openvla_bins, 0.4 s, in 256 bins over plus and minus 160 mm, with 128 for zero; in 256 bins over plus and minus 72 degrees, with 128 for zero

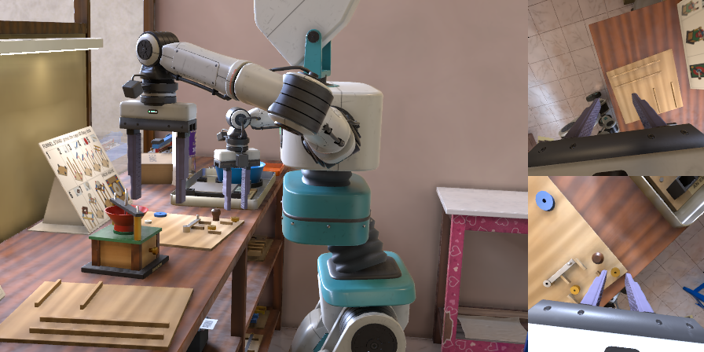R -83 86 2247, -3 98 19, 89 -6 45, 43. L -191 33 1375, -3 98 19, -97 -7 24, 75. Base. Camera 573, 3 -98 -19

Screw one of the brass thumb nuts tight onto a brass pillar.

127 145 131 128 128 128 85 128 128 128 128 128 128 149 128 128 128
